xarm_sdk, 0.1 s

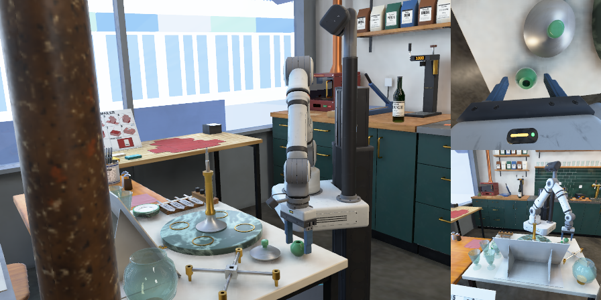R 203 464 34, 0 1 -100, 40 -92 -1, 76. Base. Camera 495 1560 557, -8 -98 -20, -99 9 -5
arm.set_servo_cartesian([203.0, 464.2, 34.2, -179.6, -0.3, 23.4])
arm.set_gripper_position(584)
base.move(0.0, 0.0, 0.0)

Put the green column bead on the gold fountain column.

arm.set_servo_cartesian([203.0, 464.2, 25.0, -179.6, -0.3, 23.4])
arm.set_gripper_position(588)
base.move(0.1, 0.0, 0.0)
